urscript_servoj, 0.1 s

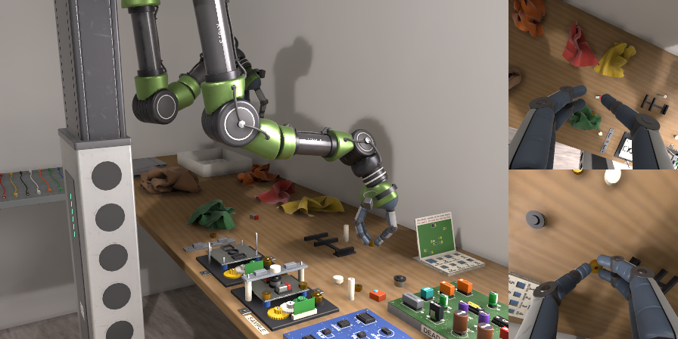R joints 2 1 80 -32 -63 -115, 490 -275 876, -4 7 -100, -55 83 9, 8, tips 0 -11 145, 12 14 147, -12 14 147. L joints 22 -2 126 45 -106 99, 467 289 1140, 27 5 -96, 29 -96 3, 20, tips 0 20 146, 12 -18 147, -12 -18 147. Torso joints 826. Base. Camera -327 -1188 1330, 46 86 -22, 88 -47 -2
servoj([0.0326, 0.0209, 1.4001, -0.5502, -1.0940, -2.0147]) # right
rq_move(238) # right
set_thumb([0.000, -0.011, 0.145]) # right
set_index([0.012, 0.014, 0.147]) # right
set_middle([-0.012, 0.014, 0.147]) # right
servoj([0.3898, -0.0369, 2.2076, 0.7932, -1.8584, 1.7332]) # left
rq_move(214) # left
set_thumb([0.000, 0.020, 0.146]) # left
set_index([0.012, -0.018, 0.147]) # left
set_middle([-0.012, -0.018, 0.147]) # left
set_torso([0.826])
set_base([0.000, 0.000, 0.0000])

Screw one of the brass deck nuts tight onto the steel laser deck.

servoj([-0.0561, -0.1782, 1.6176, -0.4272, -0.9801, -2.3231]) # right
rq_move(255) # right
set_thumb([0.000, -0.004, 0.142]) # right
set_index([0.012, 0.008, 0.144]) # right
set_middle([-0.012, 0.008, 0.144]) # right
set_thumb([0.000, 0.019, 0.146]) # left
set_base([0.000, 0.000, -0.0002])
